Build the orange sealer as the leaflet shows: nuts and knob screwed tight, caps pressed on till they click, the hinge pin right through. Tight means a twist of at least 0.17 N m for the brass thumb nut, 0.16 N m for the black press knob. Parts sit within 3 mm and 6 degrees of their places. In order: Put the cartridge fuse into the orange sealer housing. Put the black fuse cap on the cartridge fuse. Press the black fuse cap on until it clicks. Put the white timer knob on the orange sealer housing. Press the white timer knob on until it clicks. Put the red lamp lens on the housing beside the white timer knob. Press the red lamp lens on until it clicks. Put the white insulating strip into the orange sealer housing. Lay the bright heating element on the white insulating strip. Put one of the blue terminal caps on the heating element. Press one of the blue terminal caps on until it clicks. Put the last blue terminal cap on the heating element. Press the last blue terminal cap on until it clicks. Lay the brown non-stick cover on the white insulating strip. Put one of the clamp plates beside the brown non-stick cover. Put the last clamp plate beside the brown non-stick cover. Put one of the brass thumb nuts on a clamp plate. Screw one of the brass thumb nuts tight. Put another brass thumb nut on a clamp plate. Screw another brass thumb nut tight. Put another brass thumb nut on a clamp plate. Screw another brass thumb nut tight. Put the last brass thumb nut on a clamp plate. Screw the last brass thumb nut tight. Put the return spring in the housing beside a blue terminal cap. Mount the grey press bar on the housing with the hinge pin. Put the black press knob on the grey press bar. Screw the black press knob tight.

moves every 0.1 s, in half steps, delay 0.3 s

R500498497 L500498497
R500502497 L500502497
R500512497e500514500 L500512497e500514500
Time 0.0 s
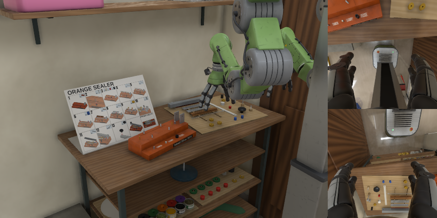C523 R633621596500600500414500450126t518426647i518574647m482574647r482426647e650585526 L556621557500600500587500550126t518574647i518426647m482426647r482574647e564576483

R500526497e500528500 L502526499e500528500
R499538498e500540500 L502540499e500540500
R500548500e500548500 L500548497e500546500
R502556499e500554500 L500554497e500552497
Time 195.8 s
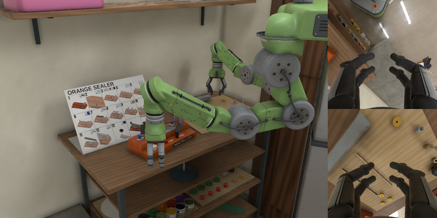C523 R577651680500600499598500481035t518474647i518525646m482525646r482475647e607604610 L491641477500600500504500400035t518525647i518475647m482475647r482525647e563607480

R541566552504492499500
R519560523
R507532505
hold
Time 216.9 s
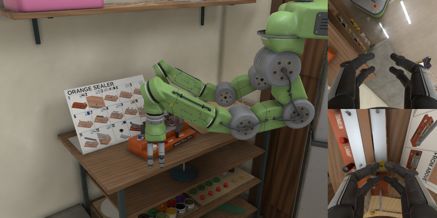C523 R497655590499600500432500573008t518488646i518512646m482510645r482490645e569618580 L491641477500600500504500400035t518525647i518475647m482475647r482525647e563607480

R492490506500388500500t500497501i500503501m500504501r500496501
R488494504500384500500
R488496502500384500500m500502500
R489496499500384500500
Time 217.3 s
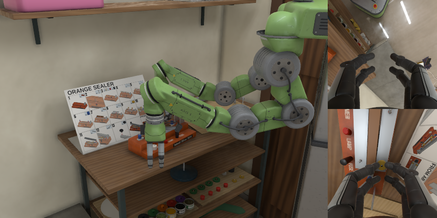C523 R496655590500600500413500548010t518487646i518513646m482512646r482488646e568617580 L491642477500600500504500400035t518525647i518475647m482475647r482525647e563607480

R491498495500384500500
R491498492500384500500
R493498491500382500500
R496498488500384500500
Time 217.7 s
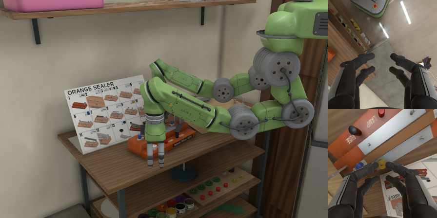C523 R493654591500600500405500468014t518485646i518515647m482515647r482485647e566613580 L491642477500600500504500400035t518525647i518475647m482475647r482525647e564607479

R499500486500384500500
R502500486498384501500
R504498486498384501500
R506498488500384500500
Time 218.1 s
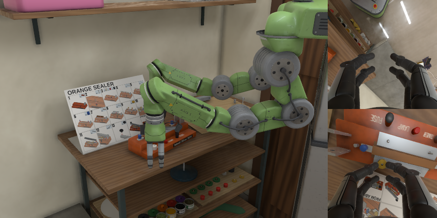C523 R491654589501600500461500408015t518485646i518515647m482516647r482484647e565609579 L491642477500600500504500400035t518525647i518475647m482475647r482525647e563607480

R508498488501384502500
R513500490500384500500
R514498492500384500500
R515498496500384500500
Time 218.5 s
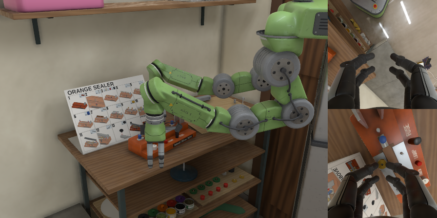C523 R491654586500600500542500409015t518485646i518515647m482516647r482484647e566607578 L491642477500600500504500400035t518525647i518475647m482475647r482525647e563607480

R518500496500384500500
R517498499500384500500
R517498502500382500500
R515498506500382500500
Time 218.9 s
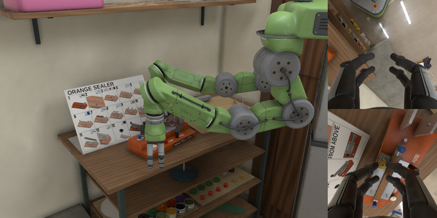C523 R493654584500600500596500471015t518485646i518515647m482516647r482484647e569605577 L491642477500600500504500400035t518525647i518475647m482475647r482525647e563607480

R515500509500384500500
R512498511500384500500
R511498514500384500500
R507500515500384500500
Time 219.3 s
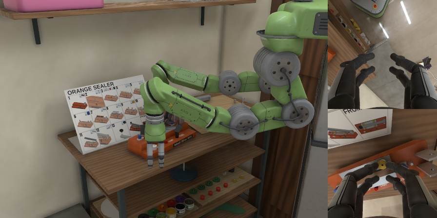C523 R496654584500600500585500552015t518485646i518515647m482516647r482484647e572603576 L491642477500600500504500400035t518525647i518475647m482475647r482525647e563607480

R504502515500384500500
R501502514500392500500
R502502509500430500500
R502500503500472500500
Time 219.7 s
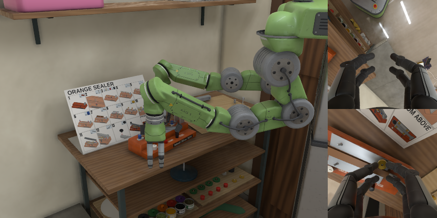C523 R498654587500600500519500598015t518485646i518515647m482516647r482484647e574600577 L491642477500600500504500400035t518525647i518475647m482475647r482525647e563607480

hold
R503498500
R503500500500504500500t500501500i500499500m500498500r500502500
R502506499500512500500t500503499i500494498m500495498r500505498
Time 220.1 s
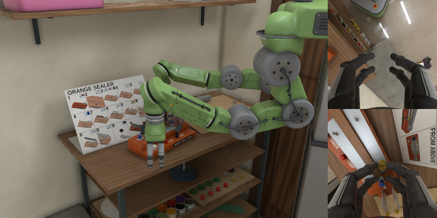C523 R498655589500600500467500594015t518485646i518515647m482516647r482484647e574597578 L491642477500600500504500400035t518525647i518475647m482475647r482525647e563607480

R503510498500528500500t500501500i500499500m500499500r500501500
R504508492500566500500t500502500i500495499m500496499r500504499
R503508488500602500500t500505498i500491497m500493497r500507497e499510496 Le497502500
R500506484500620500500t500507497i500490496m500491496r500509496
